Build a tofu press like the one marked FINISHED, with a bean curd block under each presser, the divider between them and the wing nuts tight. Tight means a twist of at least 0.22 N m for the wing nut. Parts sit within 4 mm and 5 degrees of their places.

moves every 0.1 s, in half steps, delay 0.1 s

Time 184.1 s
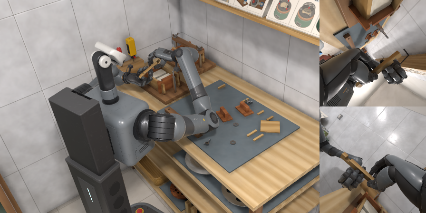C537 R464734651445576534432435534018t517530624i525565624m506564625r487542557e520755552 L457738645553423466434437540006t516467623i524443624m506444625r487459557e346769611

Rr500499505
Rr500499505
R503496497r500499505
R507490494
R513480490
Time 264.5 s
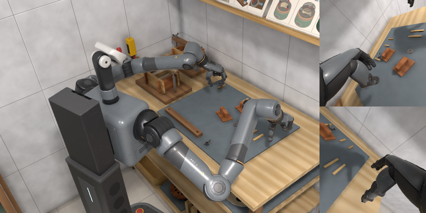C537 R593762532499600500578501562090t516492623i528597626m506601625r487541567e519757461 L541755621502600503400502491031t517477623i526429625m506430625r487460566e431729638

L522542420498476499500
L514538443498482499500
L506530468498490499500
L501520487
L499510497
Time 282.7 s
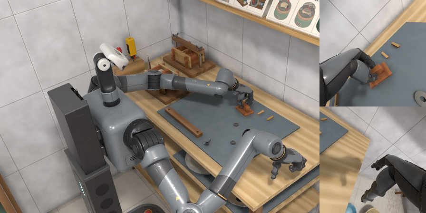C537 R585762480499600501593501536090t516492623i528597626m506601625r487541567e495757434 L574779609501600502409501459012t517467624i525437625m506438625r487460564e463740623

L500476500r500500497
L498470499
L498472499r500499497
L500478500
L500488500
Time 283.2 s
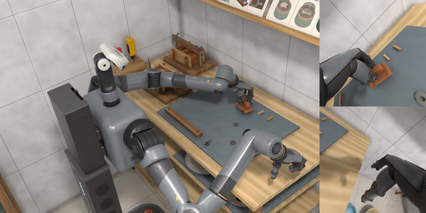C537 R585762480499600501593501536090t516492623i528597626m506601625r487541567e495757434 L573773609501600502409501459012t517467624i525438625m506438625r487459559e464738624

L500494500r500499498
hold
hold
hold
L493490506501502498500
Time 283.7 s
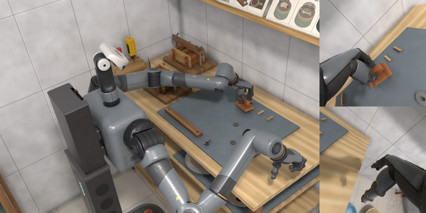C537 R585762480499600501593501536090t516492623i528597626m506601625r487541567e495757434 L574772609501600502409501459012t517467624i525438625m506438625r487458556e464737624

L484478513501506498500
L469456524500512500500
L456434534499516502500
L444418542499520502500e455472557
L437408548500522500500e450466560
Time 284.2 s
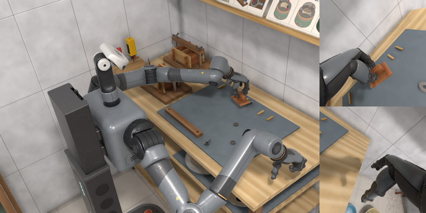C537 R586762480499600501593501536090t516492623i528597626m506601625r487541567e495757434 L567762613501600502406502467012t517467624i525438625m506438625r486458556e459735631

L434404551500524500500e448466554
L433408553501526503500e449466546
L427418557501528503500e443470544
L421434561499528502500e438478542
L415458567499532502500e423492540
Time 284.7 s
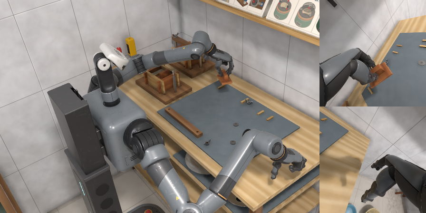C537 R585762480499600501593501536090t516492623i528597626m506601625r487541567e495757434 L549738627502600503401502490012t517467624i525438625m506438625r486458556e443727645

L407478574501534503500e416496537
L401492579501536503500
L399496578499538502500
L399498578499538502500
L399500578501538503500
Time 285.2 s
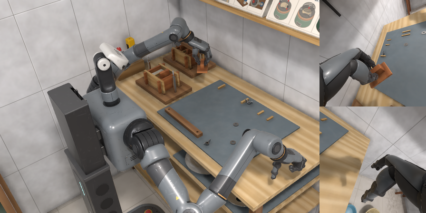C537 R585762480499600501593501536090t516492623i528597626m506601625r487541567e494757434 L523732646503600503402502522012t517467624i525438625m506438625r486458556e420726654

L399500580501538503500
L399502580499536502500
L399508578499536502500
L399514578501538503500
L401522579501538503500
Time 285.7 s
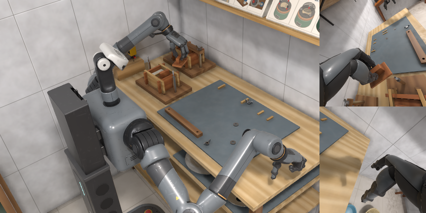C537 R585762480499600501593501536090t516492623i528597626m506601625r487541567e494757434 L496733666504600504416501554012t517467624i525438625m506438625r486458556e401726655

L402530577501536503500
L409538569501532503500
L421544561499528502500
L441548545499522502500
L462546530501514503500
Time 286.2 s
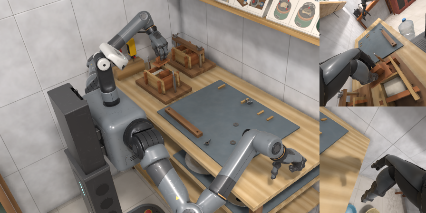C537 R585762480499600501593501536090t516492623i528597626m506601625r487541567e494757434 L471742685504600504437500577012t517467624i525438625m506438625r486458556e392726654

L481536514501508503500
L494522504e494502498
L500510500e497494501
L500504500e498500499
Le500502500
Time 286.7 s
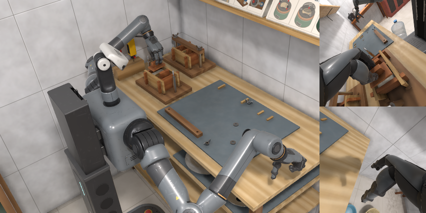C537 R585762480499600501593501536090t516492623i528597626m506601625r487541567e495757434 L466750689504600504443499582012t517467624i525438625m506438625r486458556e390728654

hold
hold
hold
L500500500
L499502502498500499500
L499506502496502498500
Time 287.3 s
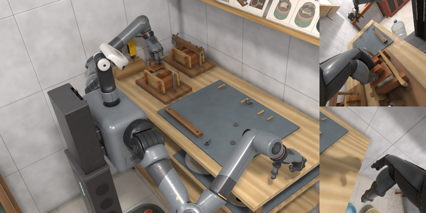C537 R585762480499600501593501536090t516492623i528597626m506601625r487541567e495758434 L466750689504600504442499582012t517467624i525438625m506438625r486458556e390728654

L500508504494502498500
L500514504494502500500
L501518503496502500500t501482494i499510496m500511495r500499500
L499524502498502499500
L497528501
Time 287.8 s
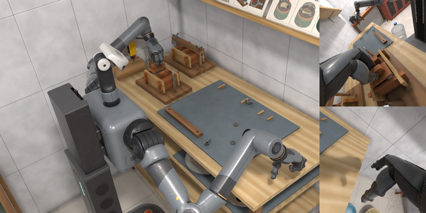C537 R585762480499600501593501536090t516492623i528597626m506601625r487541567e495758434 L466754690505600499444503583012t517467624i525438624m506438625r486457556e392730654

L498526499
L500522500
L500516500
L501510498
hold
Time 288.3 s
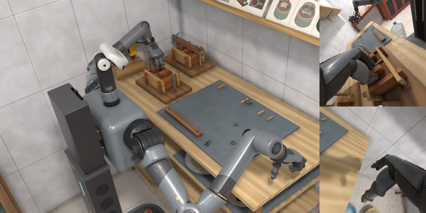C537 R585762480499600501593501536090t516492623i528597626m506601625r487541567e495758434 L466760690505600499444503583012t517467624i525438624m506439625r486457556e391732653

L500500500
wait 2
L500500500t501486496i499507498m500508497
Lt500495499i500503499m500503499
Lt500501500i500499500m500499500
Lt500501500i500499500m500499500
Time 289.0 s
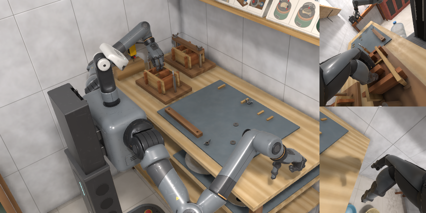C537 R585762480499600501593501536090t516492623i528597626m506601625r487541567e495758434 L466760690505600499444503583013t517468624i525438624m506438625r486457556e391733653

Lt500501500i500498500m500498500
Lt500502500i500498500m500498500
Lt500505500i500495500m500495500r500501502
Lr500501505
Li500498500m500498499r500501505
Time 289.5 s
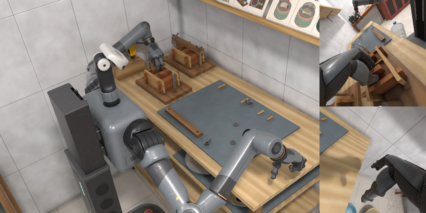C537 R585762480499600501593501536090t516492623i528597626m506601625r487541567e495758434 L466760690505600499444503583022t517472624i525433624m506434625r486458557e391733653

Lr500501505
Lr500501505
L500494500r500501504
L501486498r500501503
L501470492500504500500
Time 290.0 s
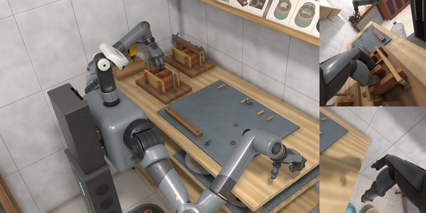C537 R585762480499600501593501536090t516492623i528597626m506601625r487541567e495758434 L466759690505600499444503583025t517474624i525432624m506433624r487459565e391732653

L506458481500510500500e502470505
L514454454500522500500r500500501e502464505
L520458428500534500500t500502499i500498500m500497500e501466503
L528470404500546500500t500508499i501492500m500491500e509472504
L533482386500554500500t500509499i501491500m500490500e517478505
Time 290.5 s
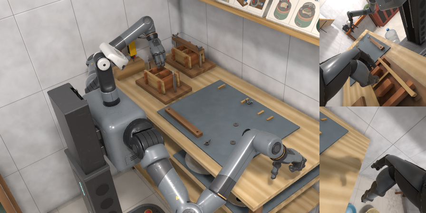C537 R585762480499600501593501536090t516492623i528597626m506601625r487541567e494757434 L469749678505600499462503593027t516475624i526431624m506431624r487460567e392726654

L532494379499556502500t500508500e526494504
L528504378500554500500e531496504
L524520378500552500500e533504503
L521532379500552500500e542516502
L525536381500552500500e554516500
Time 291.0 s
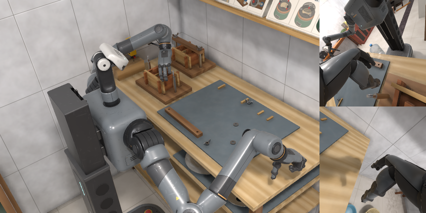C537 R585762480499600501593501536090t516492623i528597626m506601625r487541567e495757434 L478750645503600499513501599045t516484623i526423624m506422624r487460567e399723655

L532538384500554500500e567506499
L538536386500556500500e584496495
L539536388500556500500e596498487
L540536391502556501500e603490479
L538538397502554501500e602482472
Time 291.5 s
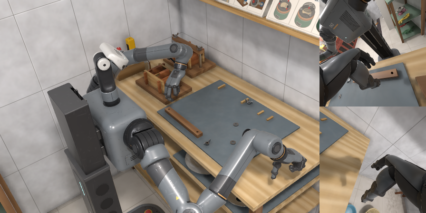C537 R585762480499600500593501536090t516492623i528597626m506601625r487541567e494757434 L488761613501600499561501579045t516485623i526423624m506422624r487460567e419725655

L530538415500544500500e583486471
L523538438498532499500e560488475
L512532464499520497500e535494484
L503522486501508498500
L499510497
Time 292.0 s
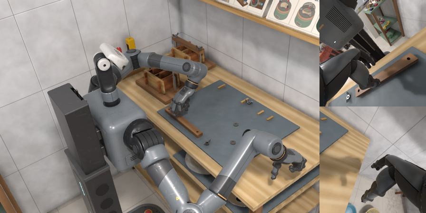C537 R585762480499600501593501536090t516492623i528597626m506601625r487541567e494757434 L494771596500600499583500555045t516485623i526423624m506422624r487460567e440721648

hold
L500500500
hold
hold
L500508500
L502518501
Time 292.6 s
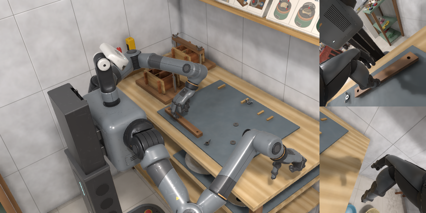C537 R585762480499600501593501536090t516492623i528597626m506601625r487541567e495757434 L494772596500600500583500556045t516485623i526423624m506422624r487460567e440722648

L502532501
L502542501498502499500
L500544500
L500540500
L500528500
